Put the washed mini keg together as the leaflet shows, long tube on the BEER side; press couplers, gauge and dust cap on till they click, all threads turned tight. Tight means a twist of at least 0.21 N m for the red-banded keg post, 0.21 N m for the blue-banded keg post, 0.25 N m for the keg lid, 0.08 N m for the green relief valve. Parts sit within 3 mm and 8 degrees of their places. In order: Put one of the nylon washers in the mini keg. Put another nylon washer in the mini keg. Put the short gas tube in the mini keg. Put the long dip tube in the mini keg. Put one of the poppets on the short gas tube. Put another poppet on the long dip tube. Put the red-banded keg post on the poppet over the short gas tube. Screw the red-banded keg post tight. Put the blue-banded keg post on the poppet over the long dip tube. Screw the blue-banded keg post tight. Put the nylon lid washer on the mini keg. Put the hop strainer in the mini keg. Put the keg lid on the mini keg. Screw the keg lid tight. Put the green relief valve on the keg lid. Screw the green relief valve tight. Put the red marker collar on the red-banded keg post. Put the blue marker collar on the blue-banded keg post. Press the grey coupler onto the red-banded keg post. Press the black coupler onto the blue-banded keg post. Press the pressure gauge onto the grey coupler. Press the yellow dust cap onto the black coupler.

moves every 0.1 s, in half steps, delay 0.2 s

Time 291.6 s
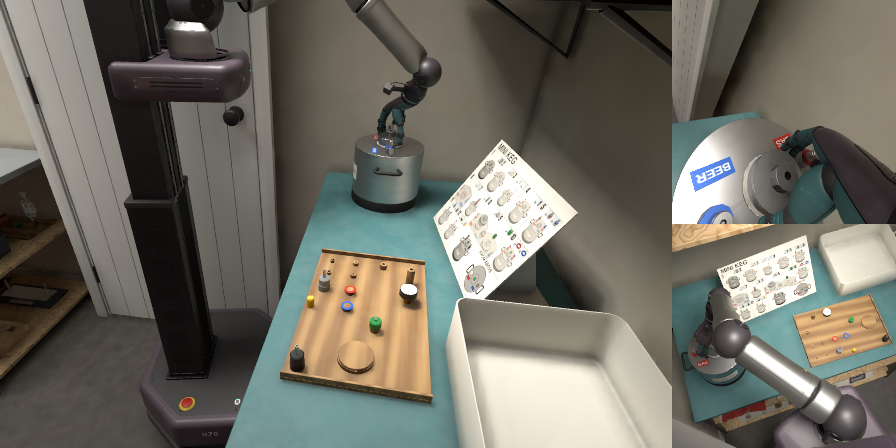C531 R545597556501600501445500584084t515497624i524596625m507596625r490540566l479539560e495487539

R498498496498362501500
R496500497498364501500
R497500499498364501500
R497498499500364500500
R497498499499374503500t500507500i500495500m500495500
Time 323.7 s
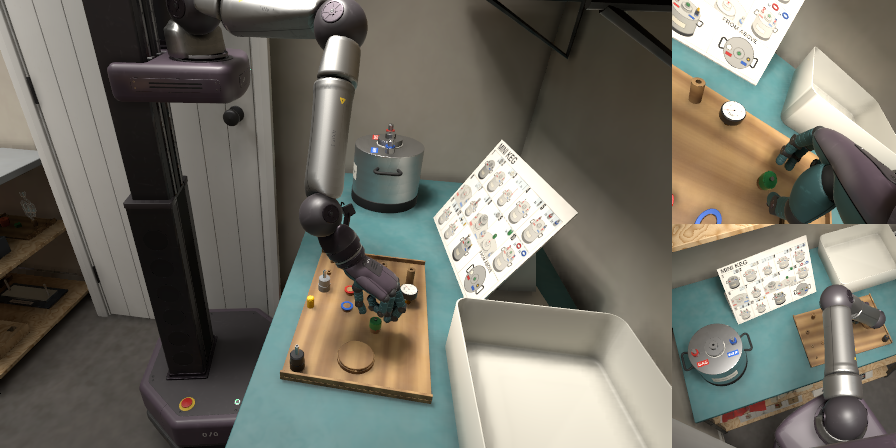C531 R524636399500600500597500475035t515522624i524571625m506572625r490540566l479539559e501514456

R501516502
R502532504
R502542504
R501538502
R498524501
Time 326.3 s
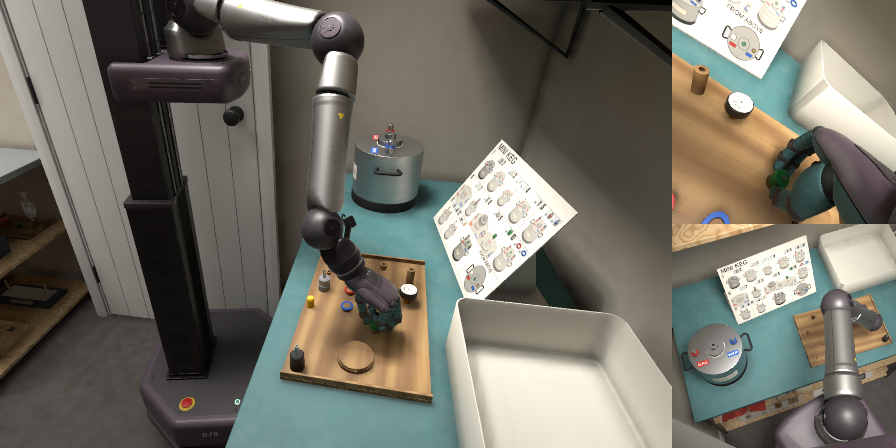C531 R525643400500600500597500475017t515530624i524561625m506562625r490540561l479540555e500520455

R498492501
R498480501
R500462509500498500500i498492497m500493497r500501499l500501499
R502448521500492500500e515460522
R503438547500484500500e522446540
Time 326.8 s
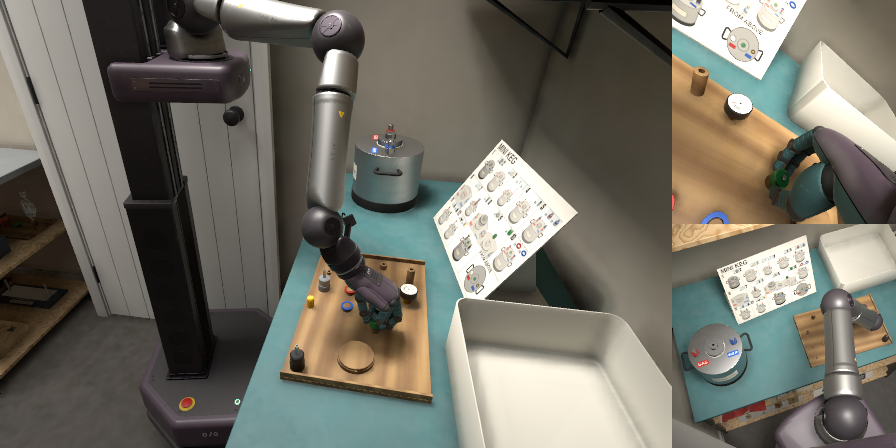C531 R525641400500600500597500475017t515530624i524561625m506562625r490541557l478541552e500519455

R508432581500476500500r499501499l500500499
R513430607500470500500
R514432624502466499500
R515432631502464499500
R516434633502464499500e519432589
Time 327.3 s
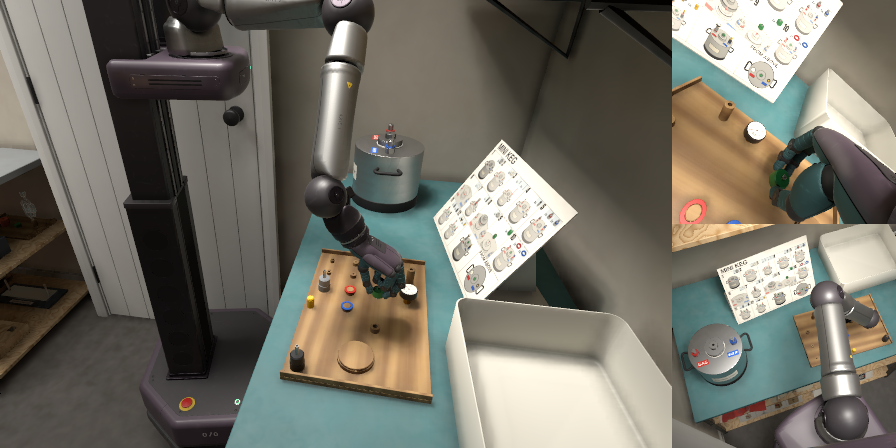C531 R526629412500600499599500488017t515530624i524561625m506562625r490542556l478542551e504508463

R515438635500464500500
R515440635500464500500
R515440635501464502500
R515442635503464501500
R516442637503464501500e490436594
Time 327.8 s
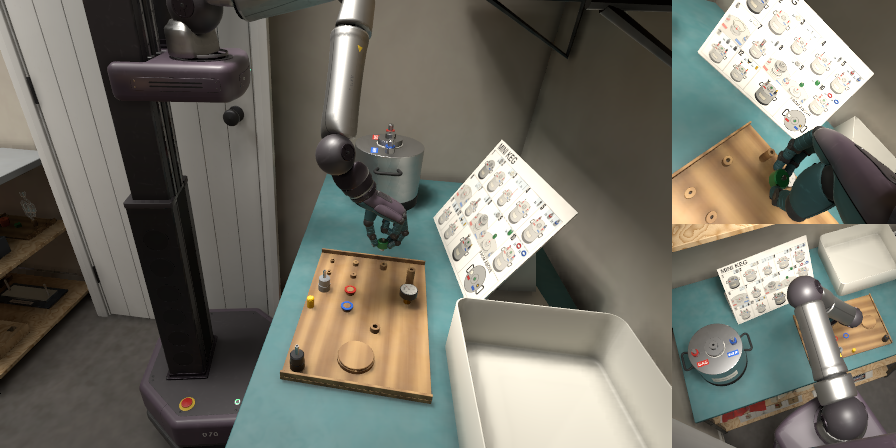C531 R530617438501600499599499512017t515530624i524561625m506562625r490542556l478542551e508495480

R516444637502464499500
R518444636500464500500
R516446637500464500500
R516446637501464502500
R515448635501464502500e464442580
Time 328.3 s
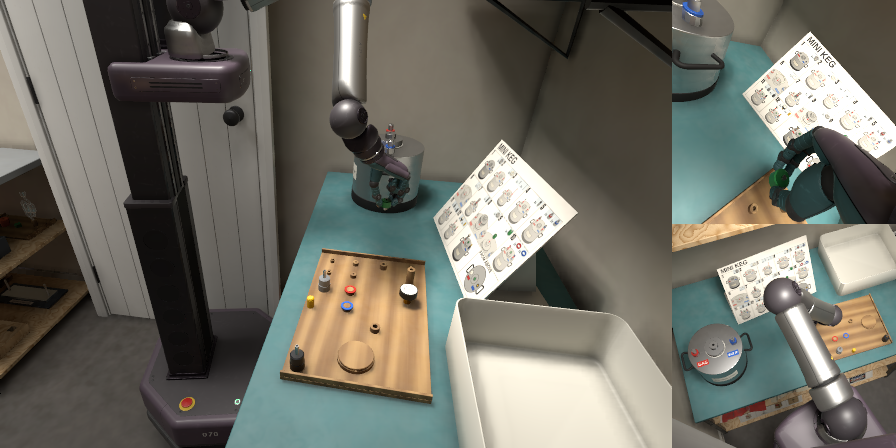C531 R533605466501600500593500536017t515530624i524561625m506562625r490542556l478542551e506482498

R516448637502464499500e460446577
R516450637502464499500e458450574
R516450637502464499500e456450569
R516452637500464500500e454454565
R516452637500464500500e453458559
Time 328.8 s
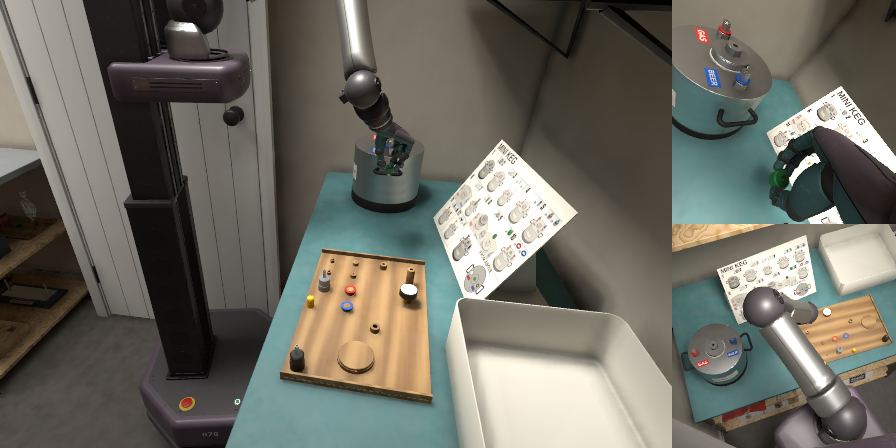C531 R537595493501600500581500558017t515530624i524561625m506562625r490542556l478542551e499470514

R517454639500464500500e454464556
R517456639500464500500e456470551
R517458639503464501500e459476549
R518460641502464499500
R517464639502464499500
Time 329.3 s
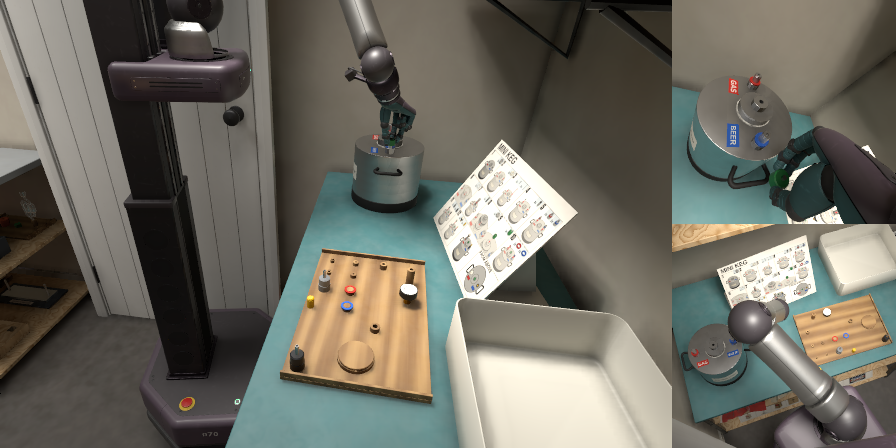C531 R540586521500600500565500576017t515530624i524561625m506562625r490542556l478542551e489461526

R517474639500466500500
R516486633500466500500
R512504610500472500500
R507522574502478499500
R503530538
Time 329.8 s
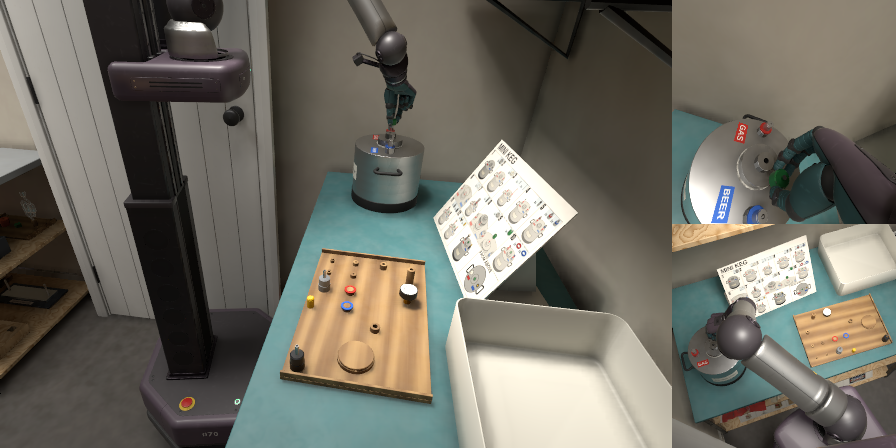C531 R544581549500600500544500590017t515530624i524561625m506562625r490542556l478542551e483460535

hold
R499510503
hold
R497500499500500500500
hold
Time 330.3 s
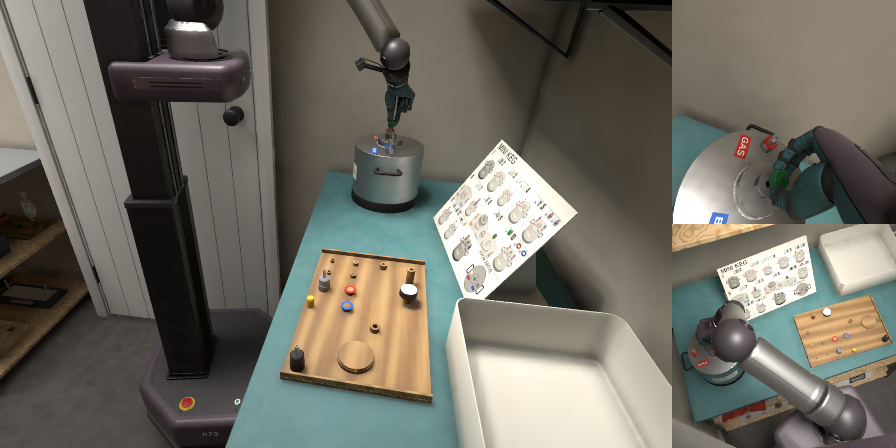C531 R545585556500600501538499593017t515530624i524561625m506562625r490542556l478542551e484465538

hold
hold
R498502496
R497504495
R498508496
R498508496
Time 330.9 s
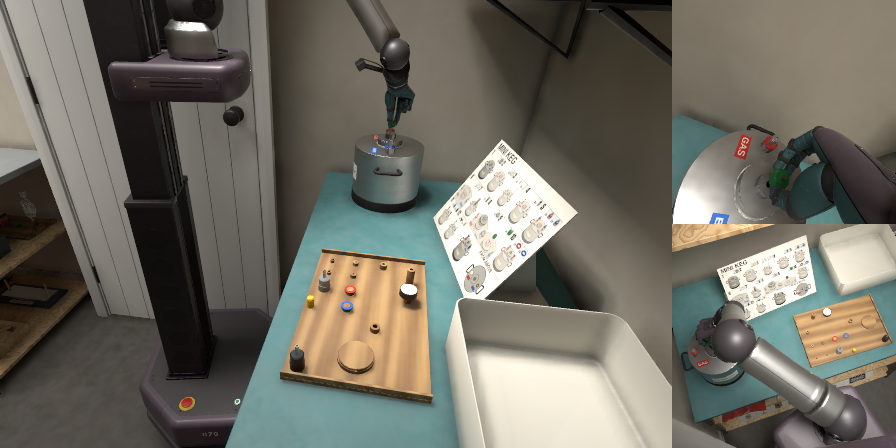C531 R545586556500600500538500593017t515530624i524561625m506562625r490542556l478542551e484465539

R496508497t503516495r500501500
R496508497
R496508497
R499508498
R499506498
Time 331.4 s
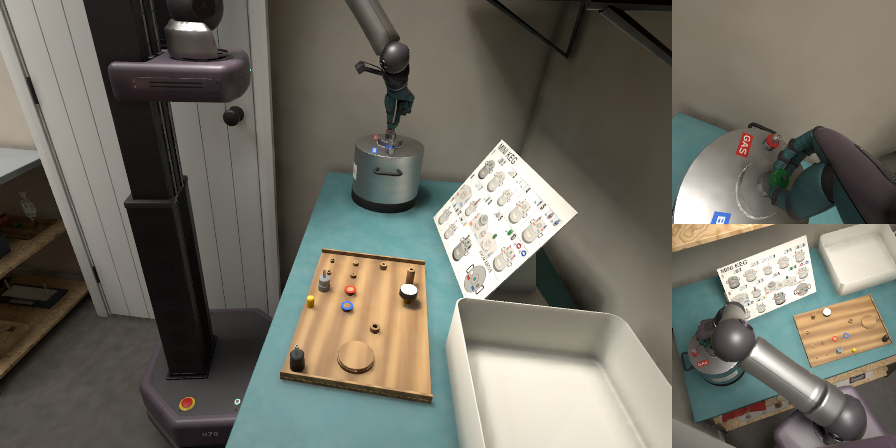C531 R545588556500600500538500593017t516530624i524561625m506562625r490543556l478542551e485466539

R499506498
R499506498
R496506497
hold
hold
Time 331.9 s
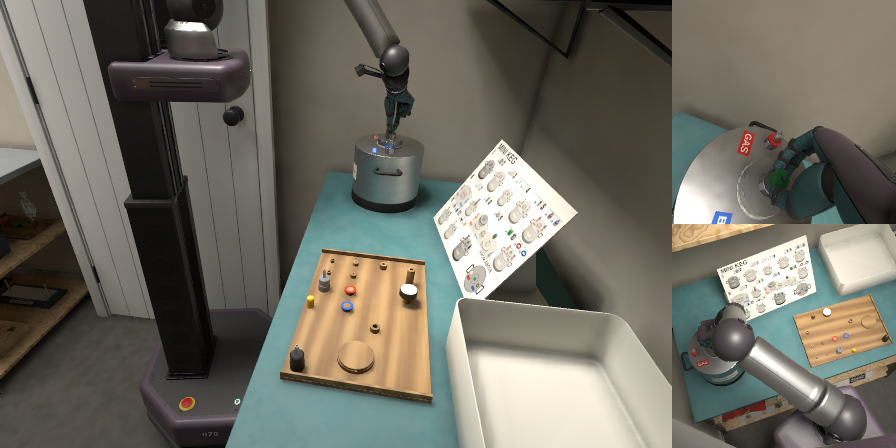C531 R545589556500600500538500593017t516530624i524561625m506562625r490543556l478542551e486467539

hold
R497500499500514500500
R497500499500530500500t502515496m500494498
R497498499500556500500e474484519
R499498498500578500500t502514496i499493498
R499500498498594501500
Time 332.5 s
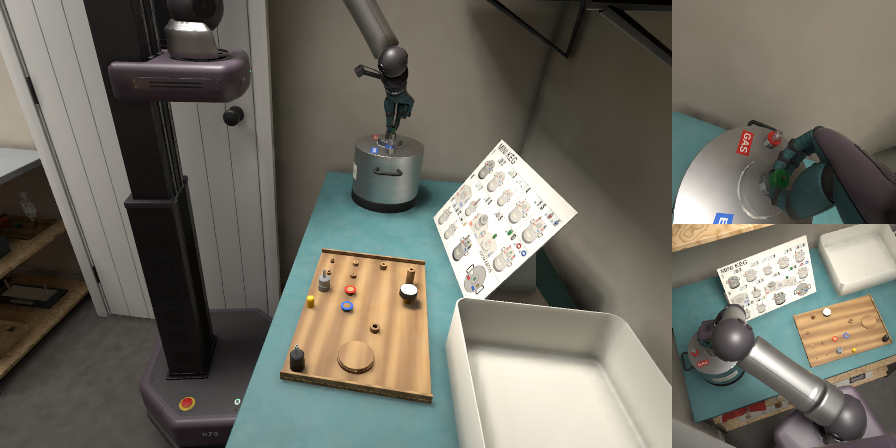C531 R545590556500600500543500590017t515530624i524561625m506562625r490543556l478542551e486467539

R497500499498596501500t502511497i499495498m500496498
R497500499498568501500t500504499i499498499m500499499
R496500497499526498500t500499500i500501500m500501500
R499498498499468498500t501497500i500504500m500503500e517504485
R499498498499420498500t501495500i500505500m500505500e543512461
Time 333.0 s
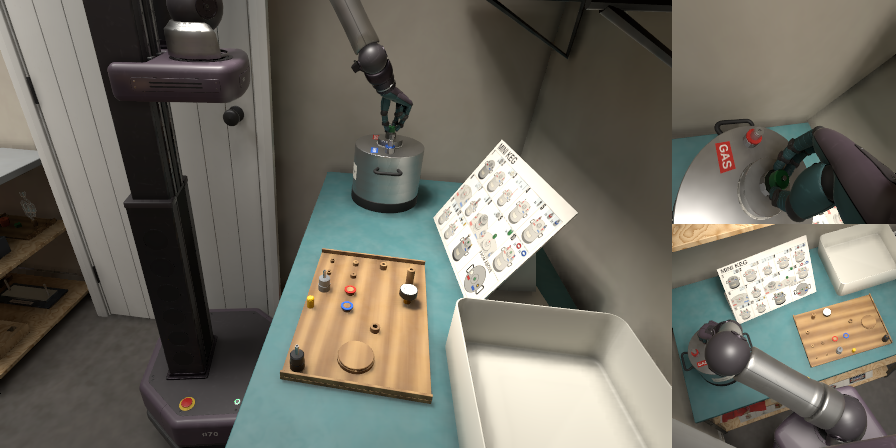C531 R545590556499600500584500554018t514529624i524561625m506562625r490543556l478542551e478463545

R499498498500388500500t501495500i500507500m500507500r500499502l501499504
R497500495501374502500t500496500m500505500r500498506l500499503e561540457
R495498494501368502500t500499500m500502500r500499504l501498506
R494500492501368502500t500501500l500499503
R495498494501368502500t500502500r500498503l500500503
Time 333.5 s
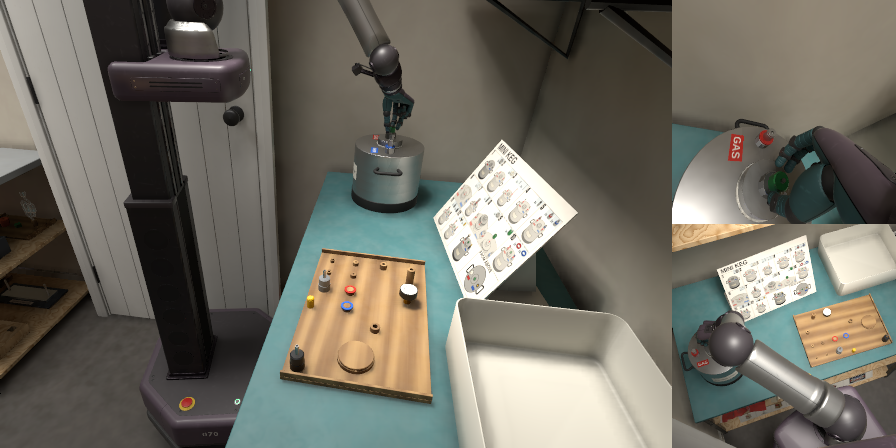C531 R546590557501600500551500586031t515523624i524569625m506569625r490542559l478541553e484466540

R496498493501368502500r500498504l500500502
R496498493499366503500
R498498492498366501500l501500502
R499500494498368501500r500501501
R499498494500368500500r500501501l501500501
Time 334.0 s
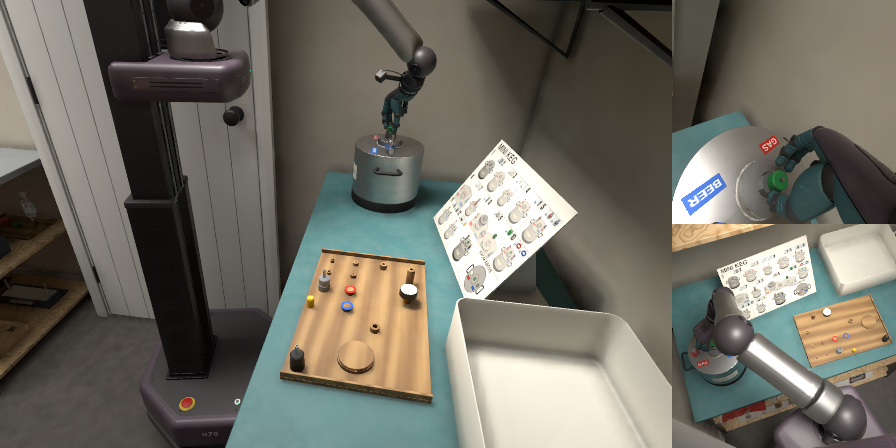C531 R545590557501600500464500593031t515524624i524570625m506570625r490539564l478540558e493479537

R498498496501370502500r500501501
R498498496499370503500
R496498497498370501500
R497498499498374501500t500504500i500496500m500496500
R497498499500396500500
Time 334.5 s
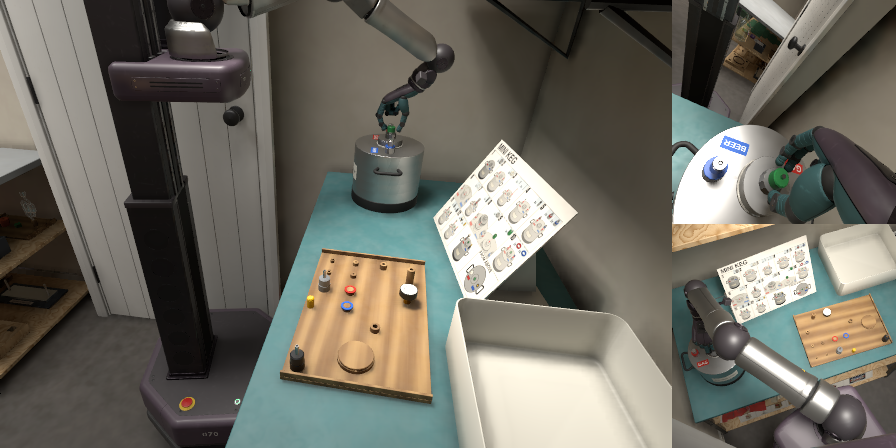C531 R545590556500600501404500528031t515524624i524570625m506570625r490540566l479540559e497495540

R497498499498424501500t500504500m500496500
R496498497500456500500t500504500i500496500m500496500
R496498497500478500500t500504500m500496500
Rt500501500i500496500m500496500
Rt500502500i499500500m500499500
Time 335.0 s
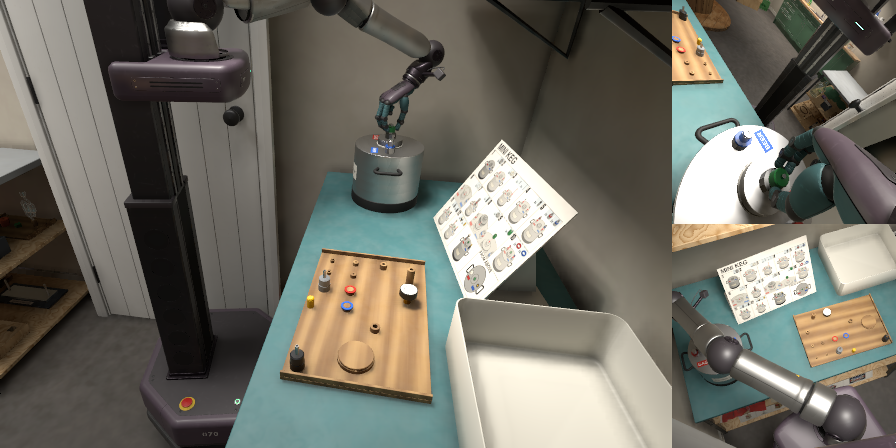C531 R545590556500600500407500463022t515528624i524565625m506565625r490540566l479540559e493502547

Rt500508498i499498499m500498499r500500499l500500499
Rt501513496i499496498m500496497r500500497l500500497
Rt501515495i499494498m500494497
Rt501514496i499493499r500500497
R495498494r500500497l501501498
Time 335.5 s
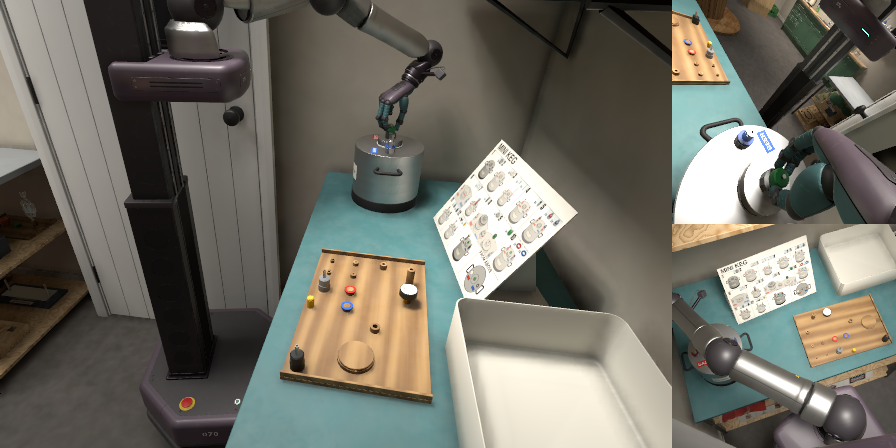C531 R545590556500600500409500459018t515530624i523564625m506563625r490540564l479540558e492502548

Rl501501498
Rr500500497l501501498
Rl500500498
Ri500495498r500501497l500500498
hold
Rr500501498l500501498
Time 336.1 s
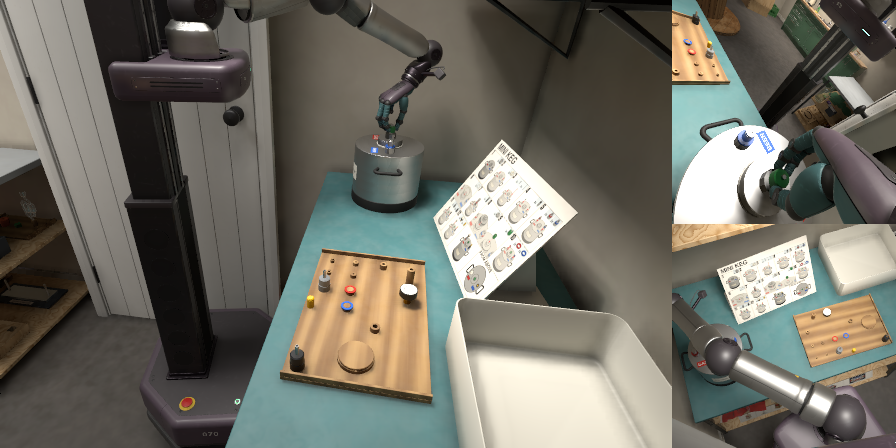C531 R545590556500600500409500459018t515530624i523562625m507562624r490540559l479541553e492502548

R497498495500506500500
R497498495500520500500
R497498495500546500500r499501499
R496500495500584500500
R496500495500616500500e530470452
R496500495500636500500
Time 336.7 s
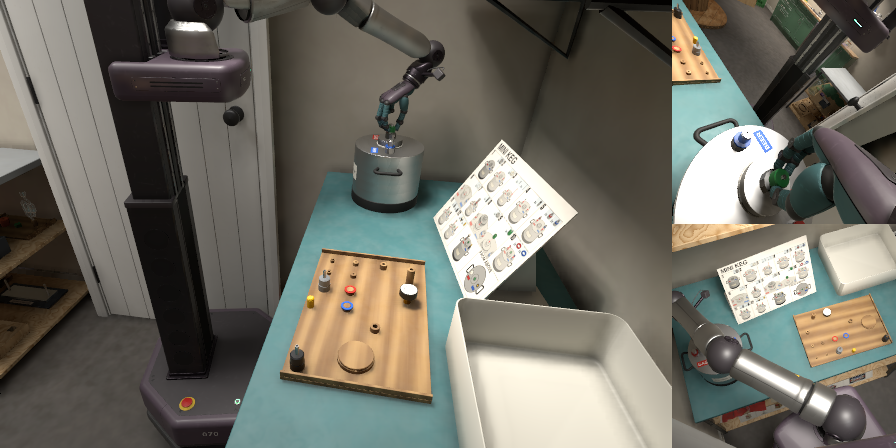C531 R545590556500600500404500472018t514530624i524562625m507562624r490542557l478542551e493502547

R496498495501644502500
R496498495501648502500
R496498497501648502500
R496498497501648502500t504514496r500501499
R496498497502648499500
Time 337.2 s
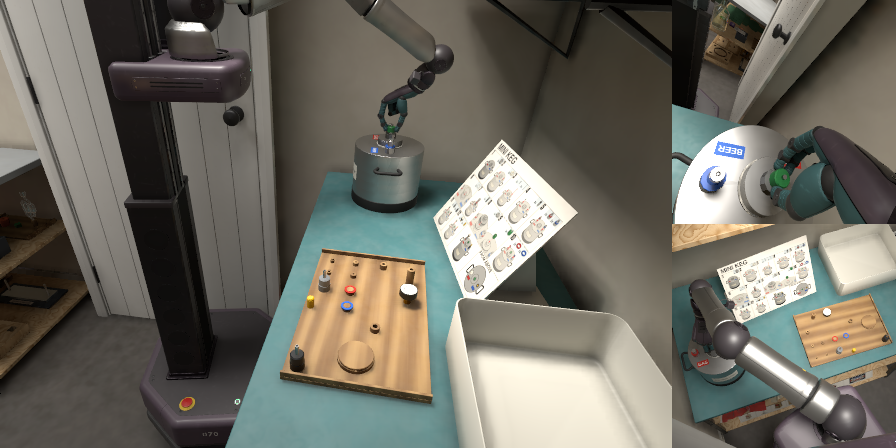C531 R545590556500600500419501559017t514530624i524562625m507563625r490542556l478542551e496491539

R496498497502650499500
R496498497500650500500
R496498497500648500500
R496498497500648500500
R496498497500648500500
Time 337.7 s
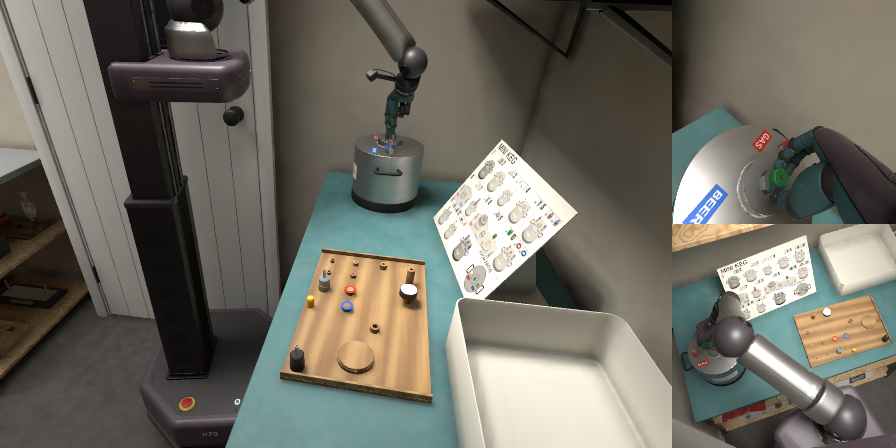C531 R545590556500600500506500600018t515530624i524562625m507562624r490543556l478542551e491474538

R494498496500626500500t501508498i499497499m500497499
R494498496500578500500t500501500i500499500m500501500
R496498497500514500500t500498500i500502500m500502500
R497498499500446500500t500496500i500504500m500504500e527510473
R498498496500398500500t501496500i500505500m500504500
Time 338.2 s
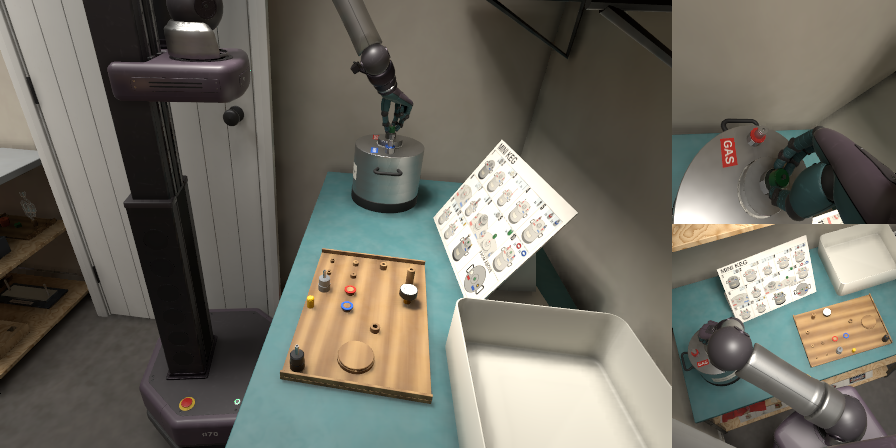C531 R545590556500600500577500564019t515529624i524563625m507563625r490543556l478542551e481464542

R497500495500370500500i500503500
R496500493500360500500
R494500492498358501500
R494498492499356503500i500501500r500499502l500499502
R495498494499356503500t499500500m500501500r501497503l500498504
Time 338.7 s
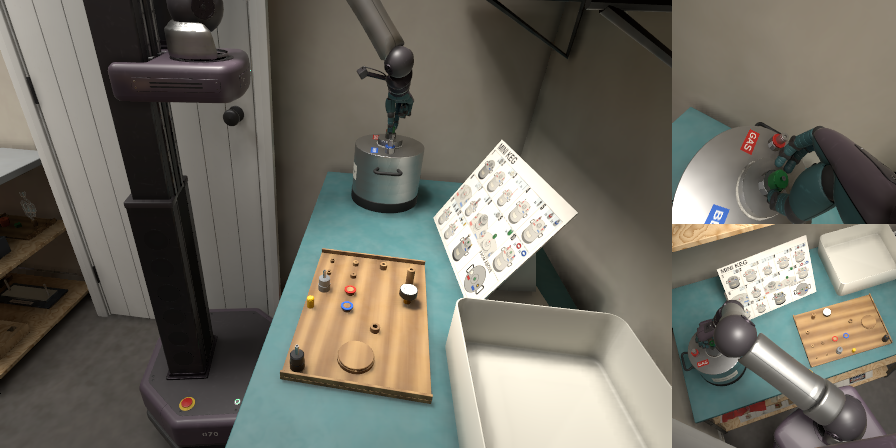C531 R545590556501600500517500599028t516525624i524567625m507568625r490543556l478542551e488469537

R496498493499356503500r500498506l500499503
R498500492501356502500i500501500r500499504l501498503
R497500495501356502500l501498503
R498498496500356500500r500500502
R496498497498358501500r500500502l500500502
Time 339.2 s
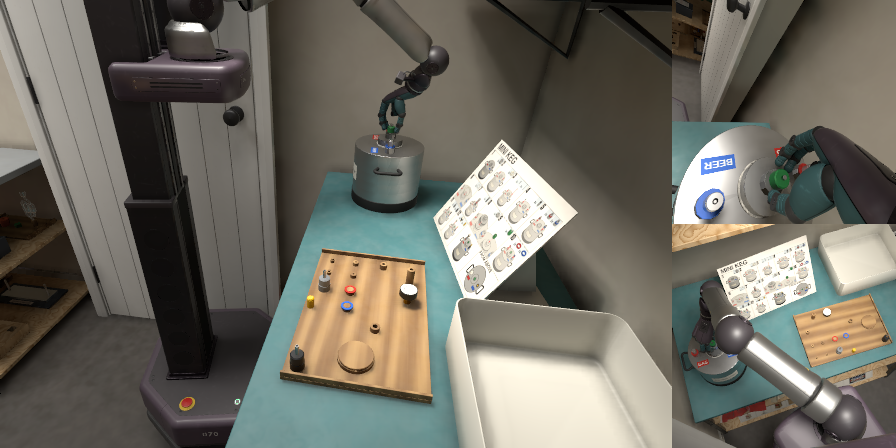C531 R545590556501600500427500568029t515525624i524569625m507569625r490540561l478539555e496485536

R497498499498358501500r500500502
R497498499498372501500t500505500i500496501m500496501r500500503l500501502
R497498499498400501500
R497498499498434501500t500505500i500495500m500495500
R496498497500464500500t500500499i500493500m500494500
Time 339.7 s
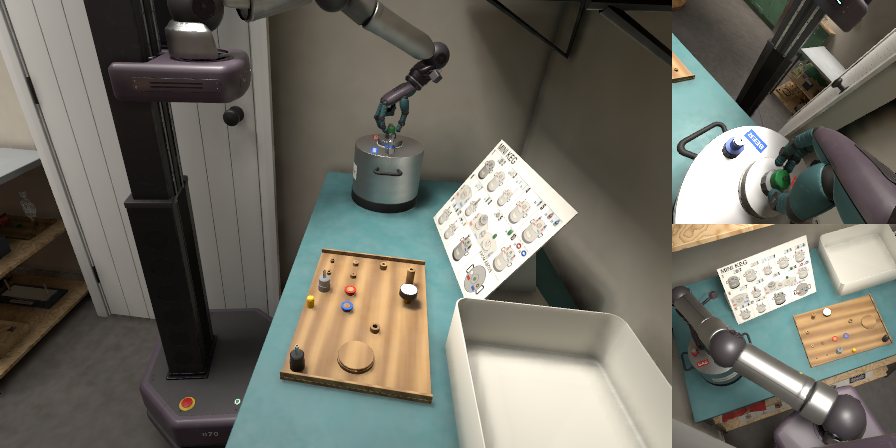C531 R545590555500600500402500480026t515527625i524567626m507567625r490540565l478539559e495500543

Rt500499500i500493500m500494500
Ri499494500m500499500
R499498498i499495499m500501499
Rt500507498m499496498
Rt500512497i499495498m499493498r500500497l501500497
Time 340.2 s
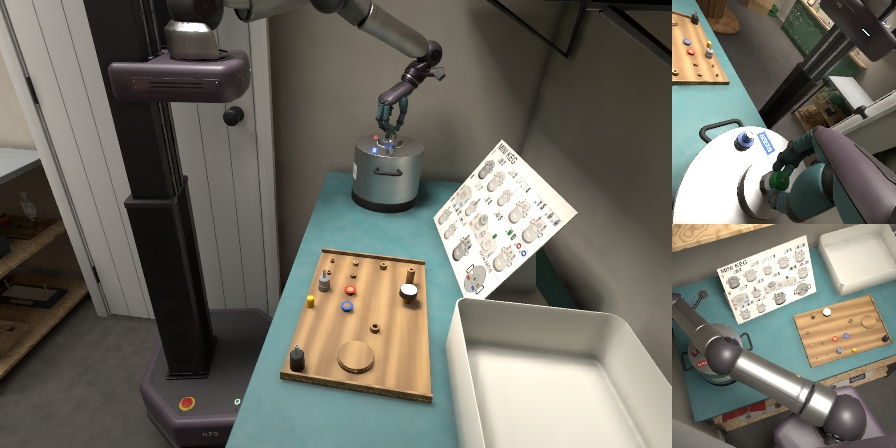C531 R545590555500600500409500459020t516526625i524560626m507562626r490540566l478539559e492501547

R499498498500502500500t500513496i499493497m499492497
R497498499500512500500t501513497i498492497m500492497r500500497
R497498499500528500500t501514496m500492497r500500497l501501498
R497498499500562500500t500509498i499494498m500494498l501501498
R499498498500594500500r500500497l500500498
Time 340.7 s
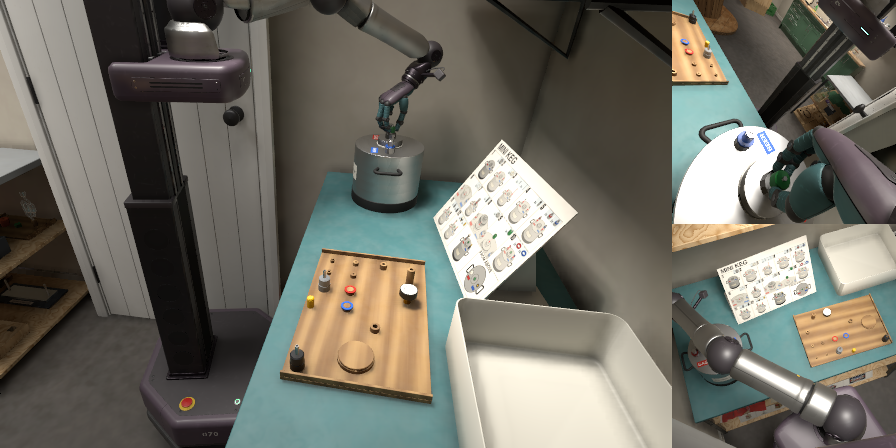C531 R545590555500600500408500462017t515528624i524560626m506561625r490540563l479539556e493501547

R499498498500618500500r500500497l500500498
R499498498500628500500t501511498i498493498l500500498
R499498498502632499500t501512497m500492497r500501498l500501498
R499498498502634499500t502513496i498492497r500501498l500501498
R499498498502636499500
